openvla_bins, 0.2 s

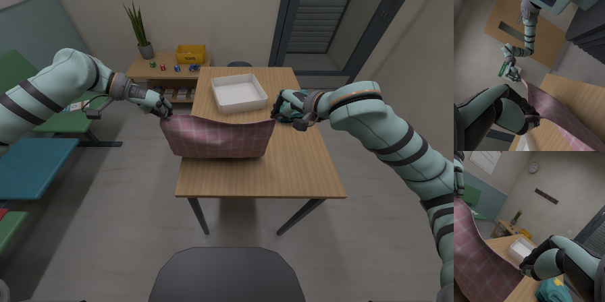R 132 -100 475, -31 36 88, -23 -93 29, 0, tips 11 33 105, 18 37 104, 3 39 106. L -169 -99 487, 32 37 87, -94 3 33, 0, tips 11 -30 104, 18 -36 103, 3 -37 105. Base. Head 0 48. Camera 1399, 0 -60 -80

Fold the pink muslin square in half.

128 137 128 125 129 126 0 128 128 128 128 128 128 128 128 128 128 138 129 125 129 131 0 128 128 128 128 128 128 128 128 128 128 128 128 128 128
